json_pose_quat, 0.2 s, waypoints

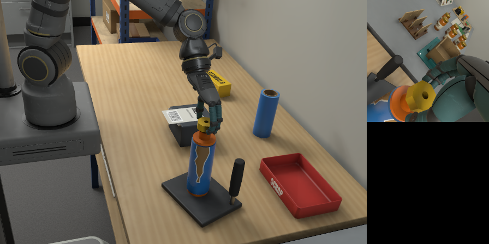R 393 -261 218, 0 1 -100, 11 -99 -2, 48, tips 12 9 105, 20 70 105, 5 69 105. Base. Camera 71 -968 707, 30 79 -54, 95 -30 8
{"arm": {"position": [0.393, -0.261, 0.218], "rotation": [0.007, -0.998, -0.054, 0.002], "gripper": 0.048, "thumb": [0.012, 0.009, 0.105], "index": [0.020, 0.070, 0.105], "middle": [0.005, 0.069, 0.105]}, "base": [0.000, 0.000, 0.000]}

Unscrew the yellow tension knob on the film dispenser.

{"arm": {"position": [0.393, -0.262, 0.219], "rotation": [0.000, -0.886, 0.464, -0.001], "gripper": 0.049, "index": [0.021, 0.070, 0.105], "middle": [0.005, 0.070, 0.105]}, "base": [0.001, 0.000, 0.000]}
